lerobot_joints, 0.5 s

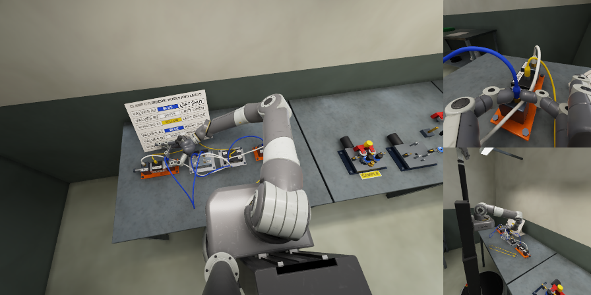R joints 21 98 48 86 -4 54 -51, 438 386 83, -43 85 -30, 90 42 -10, 9, tips 0 -18 158, 30 107 171, 0 14 160, -30 109 169. Torso joints 981. Base. Head -7 62. Camera 3 149 981, 47 -6 -88, -13 -99 0
{"j1.pos": 21.2, "j2.pos": 98.5, "j3.pos": 48.1, "j4.pos": 85.6, "j5.pos": -4.1, "j6.pos": 54.0, "j7.pos": -50.5, "grip.pos": 6, "thumb_x.pos": 0.0, "thumb_y.pos": -17.8, "thumb_z.pos": 157.6, "index_x.pos": 30.3, "index_y.pos": 107.4, "index_z.pos": 170.6, "middle_x.pos": 0.0, "middle_y.pos": 14.3, "middle_z.pos": 159.9, "ring_x.pos": -30.3, "ring_y.pos": 108.7, "ring_z.pos": 169.1, "t1.pos": 980.9, "forward.pos": 0.0, "left.pos": 0.0, "turn_left.pos": 0.0, "pan.pos": -7.3, "tilt.pos": 62.0}

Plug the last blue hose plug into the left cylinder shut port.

{"j1.pos": 23.4, "j2.pos": 95.8, "j3.pos": 47.6, "j4.pos": 87.5, "j5.pos": -4.5, "j6.pos": 55.5, "j7.pos": -50.3, "grip.pos": 20, "thumb_x.pos": 0.0, "thumb_y.pos": -26.6, "thumb_z.pos": 157.8, "index_x.pos": 30.3, "index_y.pos": 124.4, "index_z.pos": 156.9, "middle_x.pos": 0.0, "middle_y.pos": 27.8, "middle_z.pos": 159.6, "ring_x.pos": -30.3, "ring_y.pos": 124.5, "ring_z.pos": 156.9, "t1.pos": 981.6, "forward.pos": 0.0, "left.pos": 0.0, "turn_left.pos": 0.0, "pan.pos": -7.5, "tilt.pos": 61.9}
